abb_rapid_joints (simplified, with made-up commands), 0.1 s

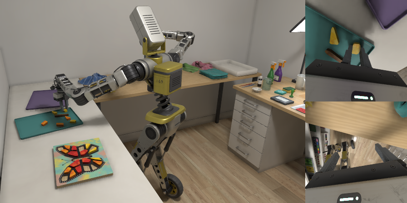R joints -8 110 27 121 -64 95 -142, 320 -338 257, 0 0 -100, 0 -100 0, 110. L joints 54 45 -47 74 62 -97 14, 518 351 27, 1 0 -100, -6 -100 0, 23. Torso joints 393. Base. Camera -872 1253 750, 54 -74 -39, -80 -60 1
T_ROB_R: MoveAbsJ [-7.9,110.1,26.6,120.5,-63.7,94.6,-142.2], v10, fine, tool0;
T_ROB_R: g_MoveTo 110.0;
T_ROB_L: MoveAbsJ [54.1,44.8,-46.7,73.9,61.6,-97.0,14.1], v10, fine, tool0;
T_ROB_L: g_MoveTo 23.0;
Set_torso [392.7];
Set_base [0.0,0.0,0.0];

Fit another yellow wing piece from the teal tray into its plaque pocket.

T_ROB_R: MoveAbsJ [-7.8,110.0,26.6,120.6,-63.7,94.6,-142.2], v10, fine, tool0;
T_ROB_L: MoveAbsJ [54.9,45.1,-46.4,74.6,61.9,-98.2,14.4], v40, fine, tool0;
T_ROB_L: g_MoveTo 19.6;
Set_base [0.1,0.0,0.0];
